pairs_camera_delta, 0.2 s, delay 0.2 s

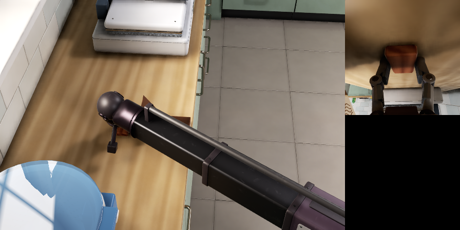R -144 30 1456, 7 27 96, -99 -6 9, 33. Camera 1057, -2 -71 -70

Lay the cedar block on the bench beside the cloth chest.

position x=-1 y=+0 z=+1 grip=+17
